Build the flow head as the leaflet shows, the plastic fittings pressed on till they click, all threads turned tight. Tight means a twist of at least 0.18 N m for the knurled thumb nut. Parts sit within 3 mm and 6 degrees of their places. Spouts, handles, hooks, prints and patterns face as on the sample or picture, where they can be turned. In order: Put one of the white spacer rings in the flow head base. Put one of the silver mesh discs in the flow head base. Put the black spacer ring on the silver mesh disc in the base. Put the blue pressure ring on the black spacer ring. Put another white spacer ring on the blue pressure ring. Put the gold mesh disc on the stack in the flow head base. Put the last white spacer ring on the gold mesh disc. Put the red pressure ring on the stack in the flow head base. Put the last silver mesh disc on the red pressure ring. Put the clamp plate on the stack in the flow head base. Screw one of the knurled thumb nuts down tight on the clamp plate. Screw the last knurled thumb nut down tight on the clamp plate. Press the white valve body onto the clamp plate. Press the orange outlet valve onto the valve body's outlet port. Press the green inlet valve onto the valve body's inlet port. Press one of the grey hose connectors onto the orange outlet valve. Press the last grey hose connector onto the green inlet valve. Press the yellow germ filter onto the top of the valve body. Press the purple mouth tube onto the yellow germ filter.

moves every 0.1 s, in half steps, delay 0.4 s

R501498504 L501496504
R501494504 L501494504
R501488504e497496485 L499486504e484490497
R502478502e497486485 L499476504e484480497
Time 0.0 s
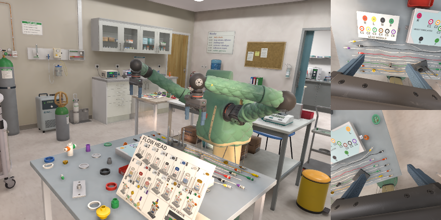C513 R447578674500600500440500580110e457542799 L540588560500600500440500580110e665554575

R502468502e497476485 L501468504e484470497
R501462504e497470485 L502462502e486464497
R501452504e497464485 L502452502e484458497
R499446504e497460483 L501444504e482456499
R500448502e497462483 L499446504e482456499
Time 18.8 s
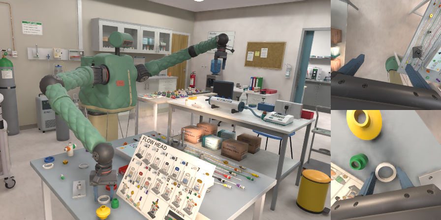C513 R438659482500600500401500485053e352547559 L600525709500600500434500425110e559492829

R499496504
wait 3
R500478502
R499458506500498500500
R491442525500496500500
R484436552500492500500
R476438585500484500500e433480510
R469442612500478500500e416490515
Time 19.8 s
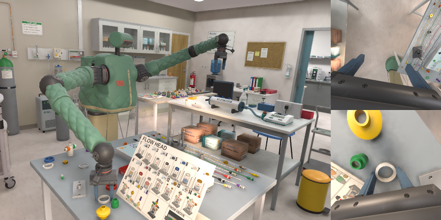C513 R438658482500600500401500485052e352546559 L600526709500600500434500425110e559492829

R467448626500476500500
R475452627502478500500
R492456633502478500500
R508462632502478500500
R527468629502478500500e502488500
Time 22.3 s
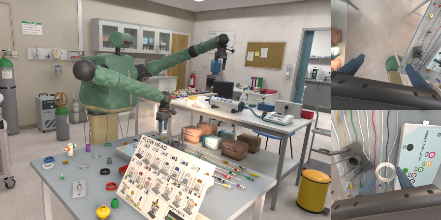C513 R501622620500600500452500412052e396525564 L601526710500600500434500425110e559492829

R528492538500492500500e554504526
R511494516
R501498504
R498498500500500498500
hold
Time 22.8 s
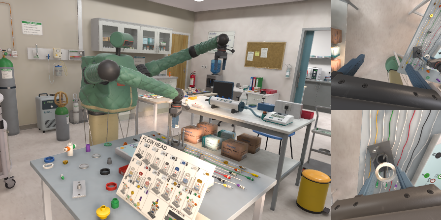C513 R521620642500600500467500406052e421525573 L601526710500600500434500425110e559492828

R496500501
R495512503
R493528503
R493534503
R494536501
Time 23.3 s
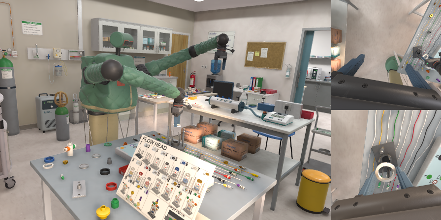C513 R523620644500600500468500405052e424525575 L601526710500600500434500425110e559492828

R496536501500502500500
R496542501
R496556499e521534508
R498568500
R498564500
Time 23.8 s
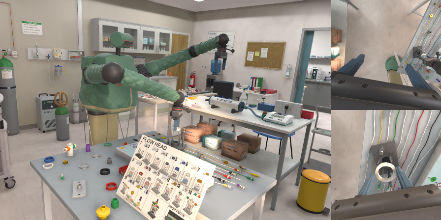C513 R522626645500600500468500405052e425529574 L601526710500600500434500425110e559492828

R498554500
R496536499
R496520499
R496506501
R498500502
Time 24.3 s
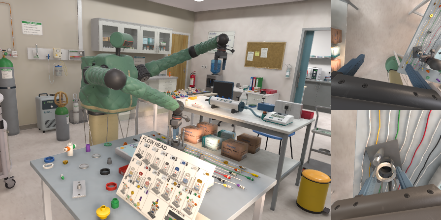C513 R522643645500600500467500405052e428537575 L601526710500600500434500425110e559492828

hold
hold
hold
hold
R496498497
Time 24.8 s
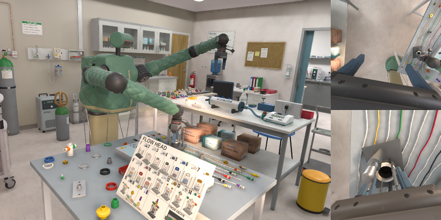C513 R522649645500600500468500405052e429541576 L601526710500600500434500425110e559492828

R495498495
hold
hold
hold
R498498502500500500516
hold
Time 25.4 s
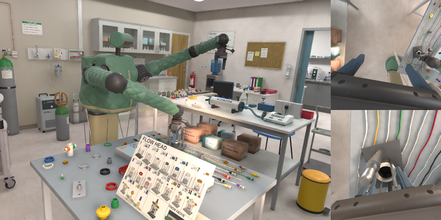C513 R522649644500600500467500405052e429541575 L601526710500600500434500425110e559492828

hold
hold
hold
hold
R496490499
R496474499
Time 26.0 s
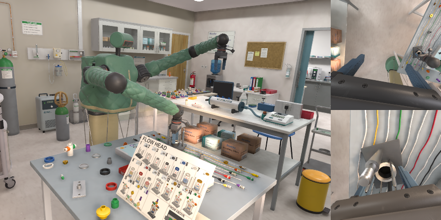C513 R522649644500600500467500405068e429541575 L601526710500600500434500425110e559492828

R498452500
R498426500
R498402502e494448501
R496380501500502500500
R485374493500506500508
R455394481500508500500
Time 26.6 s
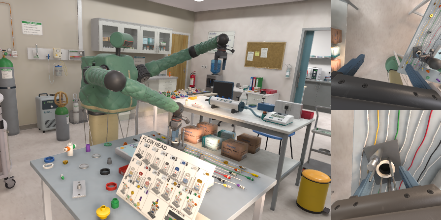C513 R522645644500600500467500405068e428539575 L601526710500600500434500425110e559492828

R421426467500510500500e424464472
R395474454500512500500e403488462
R380512445500512500500e395512460
R376532445502512500500e387524461
R381536450502510500500e394526470
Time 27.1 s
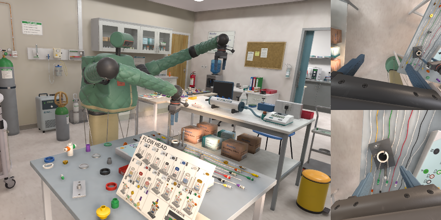C513 R516614642500600499463500407076e419522572 L601526710500600500434500425110e559492828

R381536450500510502500e391528476
R378536447500512502500e380530480
R378536447500512500500e372534487
R378536447500510500500e371534495
R378536447500510502500e366536500
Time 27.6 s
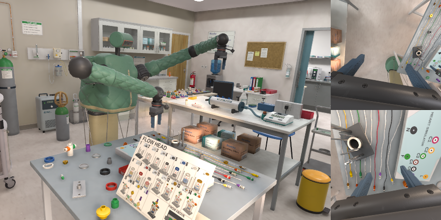C513 R487618629501600500455501411076e387522562 L600525710500600500434500425110e559492829

R380536447500510502500e362536507
R379536449500510500500e360534519
R379536449500512500500
R380536447500512500500
R380538447500510502500
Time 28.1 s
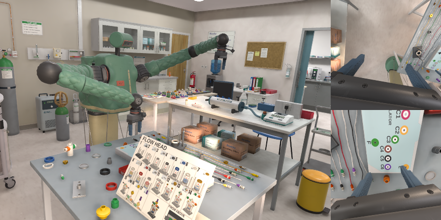C513 R452629614500600500445500417076e349531560 L600525710500600500434500425110e559492829

R383536448498510502500
R391536453498512500500
R404538460500510500500
R425536468500508502500
R455534480
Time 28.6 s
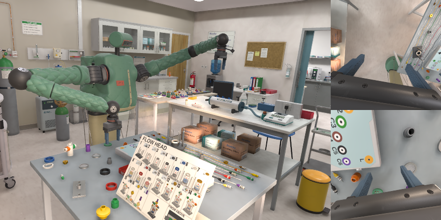C513 R422639601501600501437501422076e306542571 L600525710500600500434500425110e559492828

R479528492
R494512499
hold
hold
hold
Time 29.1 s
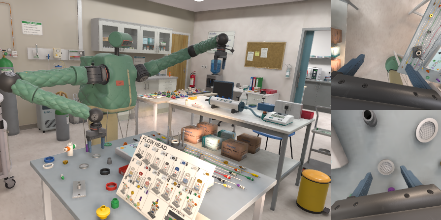C513 R399650591500600500432500427076e281550586 L600525710500600500434500425110e559492828

hold
hold
R503496505
hold
hold
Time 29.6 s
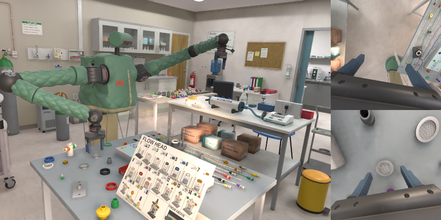C513 R398651591500600500432500427076e281550586 L600525709500600500434500425110e559492828

hold
hold
R499508504500500500494
R499520504
R500528502
R500530502
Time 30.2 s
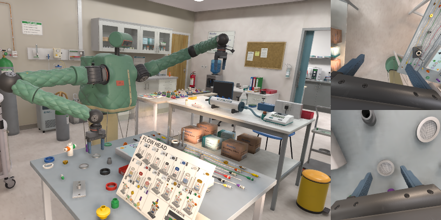C513 R399651591500600500432500427076e281550586 L600526709500600500434500425110e559492828

R500522502
R500514502e514504492
Re509506494
R497500504
hold
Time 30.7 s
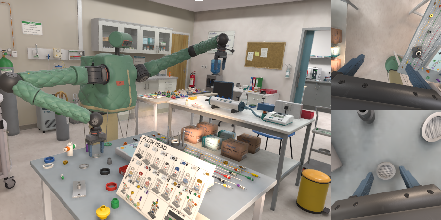C513 R399657591500600500432500427070e284550584 L600526709500600500434500425110e559492828

R500498502500500500478
hold
hold
hold
hold
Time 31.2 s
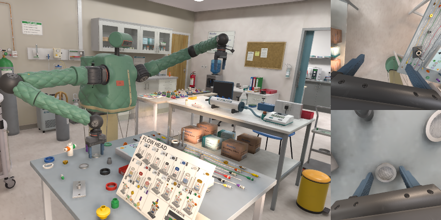C513 R399659592500600500432500427070e285551583 L600525709500600500434500425110e559492828

R500496502500500500493
hold
R500496502498500500504
hold
hold
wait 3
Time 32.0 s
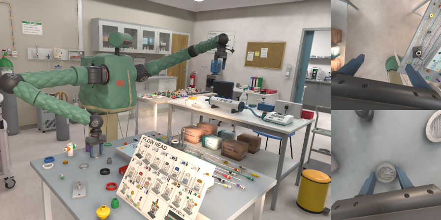C513 R399659591500600500432500427052e285551583 L600525709500600500434500425110e559492828

R500482502
R502464502
R516448511
R537442521500498500500
R570446531500492500500
R596454542500488500500
R611458551502488500500e638482426
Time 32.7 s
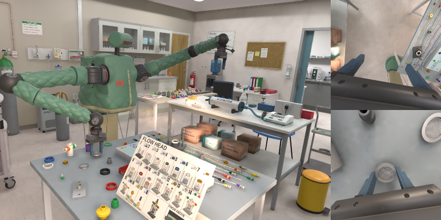C513 R400654592500600500431500427052e283551584 L600525709500600500434500425110e559492828

R614460554500488500500e649478430
R612460553500488500500e651482440
R608462552500490498500e645480451
R610460553500490498500e652480461 Le506502487
R608462552500490500500e654478469
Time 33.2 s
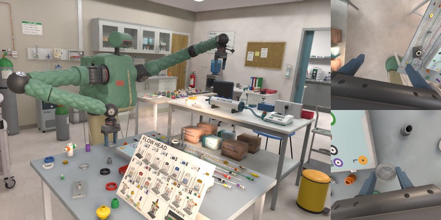C513 R419643600500600500437500422052e303548572 L600526709500600500434500425110e560492828

R609464550500490500500e648482478
R613460551500488498500e647478488
R611464549500490498500e645480498
R611462551500490500500
R607460550500490500500
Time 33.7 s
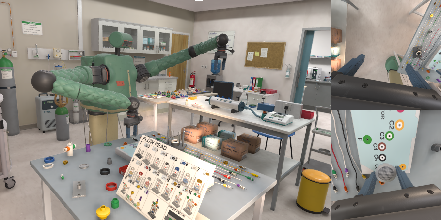C513 R453632615500600500446499416052e342542560 L600526710500600500434500425110e560493828

R605464550500488498500
R607462548500488498500e624484525
R609462548500490498500e628480534
R607466548500490498500
R607472548500488498500
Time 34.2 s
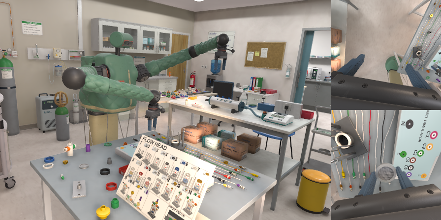C513 R484623628499600500454499411052e380536560 L601526710500600500434500425110e559492828

R590492541500490500500
R570510531500492498500
R538524517500494498500
R511528506
R498518502
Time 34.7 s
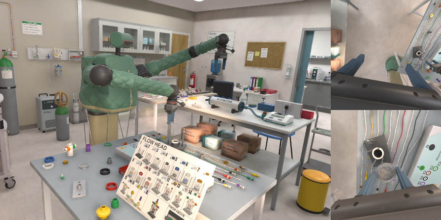C513 R514615641500600500464500407052e411532568 L601526710500600500434500425110e559492828

hold
hold
R498498500
hold
hold
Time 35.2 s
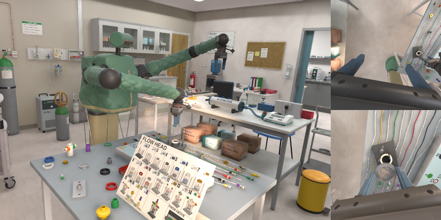C513 R522620645500600500467500405052e422536572 L600526710500600500434500425110e559492828

R494498499
R492498497e508504503
R494498497e508502503
hold
hold
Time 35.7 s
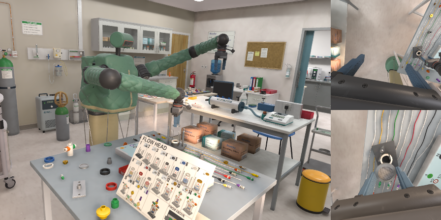C513 R522620645500600500467500405052e422536572 L601526710500600500434500425110e559492828

hold
R498512500
R496528499
R496534501
R498532500
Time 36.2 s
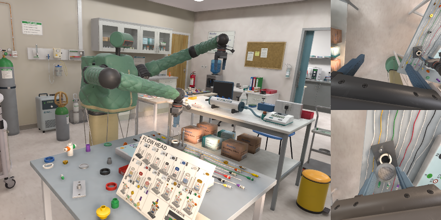C513 R522621644500600500467500405052e422535572 L601526710500600500434500425110e559492829

R498534500
R496538499
R496552499
R498562500e519540510
R498558500e519534510
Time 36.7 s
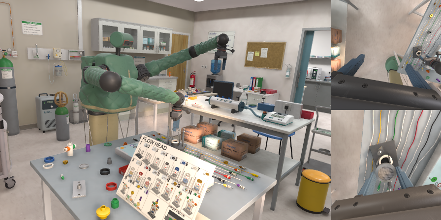C513 R522629644500600500467500405052e423539572 L601526710500600500434500425110e559492828

R498548500
R496532501
R496516501
R496506499
R498500500
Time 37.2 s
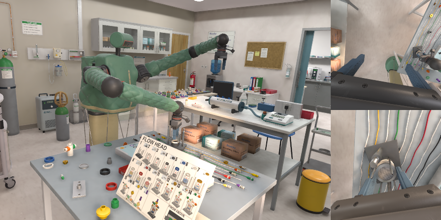C513 R522644644500600500467500405052e425547573 L601526710500600500434500425110e559493828

hold
hold
hold
R498498500500500500516
hold
hold
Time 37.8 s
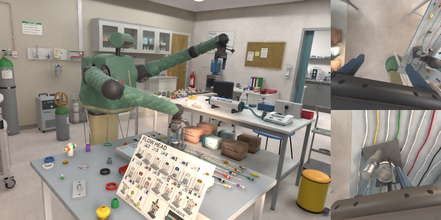C513 R522648644500600500467500405052e425550573 L601526710500600500434500425110e559493828

R496496501
R496494501
R496480499
R498462500
R498436500
R496412499
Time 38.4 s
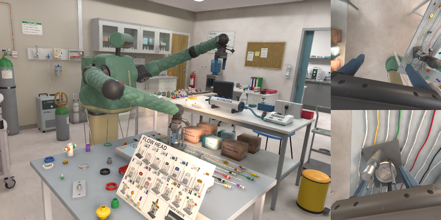C513 R522648644500600500467500405068e425550573 L601526710500600500434500425110e559493828

R492390497500502500500
R484386487500508500508e479444492
R455422455500512500500e447458478
R425468423500516500500e411484463
R406506403502518500500e388512457
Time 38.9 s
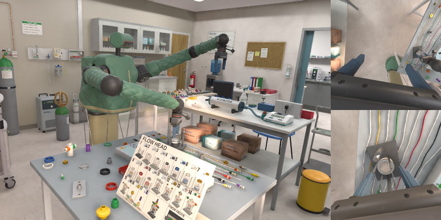C513 R522635644500600500467500405068e423543572 L601526710500600500434500425110e559493828

R408520404500516500500e393518464
R409530406500514500500e399522473
R409532406500514500500e393522476
R411530408500516500500e395522483
R409528408500516502500e395520487
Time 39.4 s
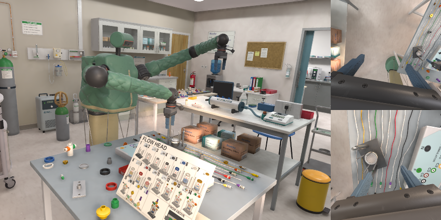C513 R508620630500600500457500410076e402534565 L601526710500600500434500425110e559492828

R409530406500514500500e396524493
R409528406500514500500e397520497
R408532404500516500500e400518502
R410528404498516500500
R409532408498514502500
